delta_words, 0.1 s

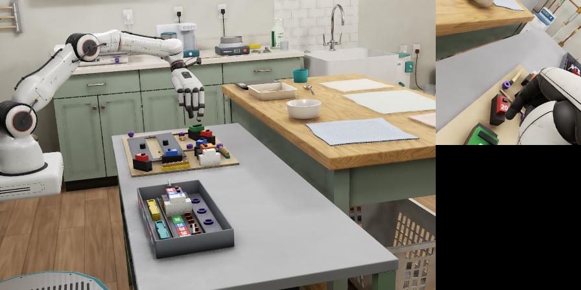R -117 493 2189, 1 100 -1, 47 -1 -88, 31, tips 21 30 177, 21 103 178, 9 61 105, -14 57 94, -30 56 84. Base. Camera 605, -1 27 96, 100 5 0

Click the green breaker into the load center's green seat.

R right 2 down 10 away 22 tipaway 1 cw 1 tipleft 1 close 1t500500500i500499500m500500500r500500500l500500500 B500500500
